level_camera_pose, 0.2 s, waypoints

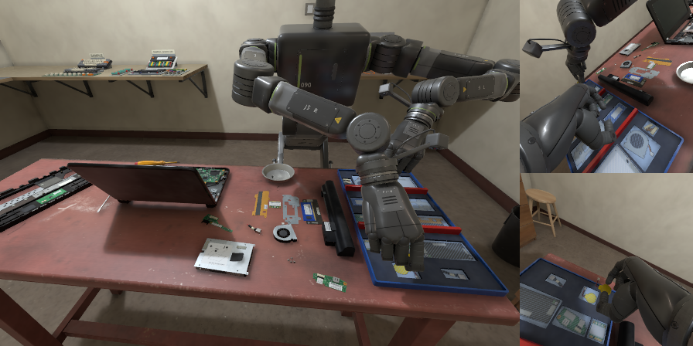R 241 349 261, 25 96 -9, -12 -6 -99, 8, tips 19 30 106, 18 62 109, 6 44 68, -10 42 61, -21 40 55. L 293 320 494, -27 96 4, 52 11 85, 13, tips 17 -27 107, 17 -67 108, 6 -43 74, -10 -40 66, -21 -39 60. Base. Camera 399, -1 54 84, 100 2 0
R560587315525596491488494401008t500500500i500500500m500500500r500500500l500500500 L573580373473596504552511585013t500500500i500500500m500500500r500500500l500500500 B500500500

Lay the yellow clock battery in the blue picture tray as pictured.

R565594317526596492492494401005t500501499i501496498 L573580375473596505552510585012t500499500
